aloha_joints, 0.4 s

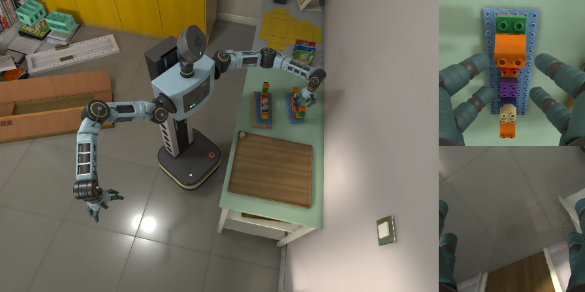R joints 32 131 -58 84 -54 79 50, 216 -671 229, 0 0 -100, 0 100 0, 112, tips 19 -66 131, 19 66 131, -19 66 131, -19 -66 131. L joints 78 62 -65 63 -101 100 -136, 524 494 150, 0 0 -100, -72 -70 0, 40, tips 19 28 131, 19 -28 131, -19 -26 131, -19 26 131. Torso joints 640. Base. Camera 741 -612 1358, -28 39 -88, 75 66 5
[1.355, 1.075, -1.141, 1.103, -1.768, 1.737, -2.380, 0.35, 0.019, 0.028, 0.131, 0.019, -0.028, 0.131, -0.019, -0.026, 0.131, -0.019, 0.026, 0.131, 0.557, 2.280, -1.004, 1.459, -0.939, 1.374, 0.872, 1.00, 0.019, -0.066, 0.131, 0.019, 0.066, 0.131, -0.019, 0.066, 0.131, -0.019, -0.066, 0.131, 0.640, 0.000, 0.000, 0.000]

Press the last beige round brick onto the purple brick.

[1.366, 1.084, -1.119, 1.280, -1.753, 1.825, -1.913, 0.35, 0.019, 0.028, 0.131, 0.019, -0.028, 0.131, -0.019, -0.028, 0.132, -0.019, 0.027, 0.131, 0.556, 2.280, -1.004, 1.459, -0.939, 1.374, 0.872, 1.00, 0.019, -0.066, 0.131, 0.019, 0.066, 0.131, -0.019, 0.066, 0.131, -0.019, -0.066, 0.131, 0.640, 0.000, 0.000, 0.000]
